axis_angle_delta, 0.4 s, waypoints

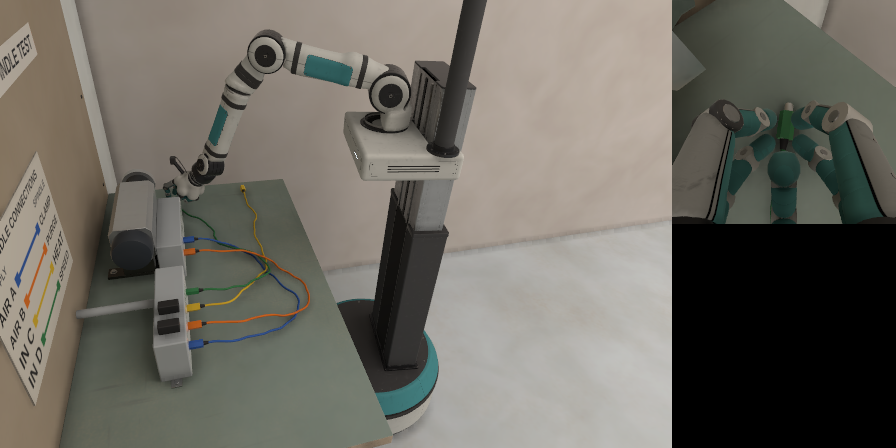R 732 -179 47, 56 -40 -72, -82 -15 -56, 25, tips 0 -25 147, 23 -7 147, 9 14 147, 12 -17 93, -16 -5 147. Base. Camera 422 1256 904, -15 -82 -56, -99 14 7

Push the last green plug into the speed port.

position: 0.0 0.1 -2.9; rotation: 0.29 -0.93 0.24 0.6; thumb: 0.0 0.0 0.0; index: 0.0 0.0 0.0; middle: 0.0 0.0 0.0; ring: 0.0 0.0 0.1; little: 0.0 0.0 0.0
base: 0.0 0.0 0.0
